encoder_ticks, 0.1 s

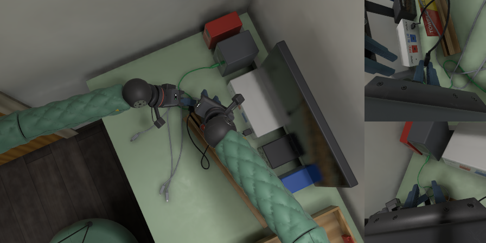R joints 81 43 -113 95 43 -30 -91, 880 -173 970, 56 33 -76, 2 -93 -38, 33. L joints 39 18 -58 80 -117 40 -123, 850 -125 907, 33 -72 -61, -17 59 -79, 9. Torso joints 912. Base. Camera 597 -188 2133, 15 5 -99, 43 -90 2
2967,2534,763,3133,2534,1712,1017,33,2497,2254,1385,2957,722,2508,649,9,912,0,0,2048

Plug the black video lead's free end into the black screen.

2965,2575,749,3198,2543,1714,1019,33,2481,2246,1396,2945,860,2463,478,0,912,0,0,2048
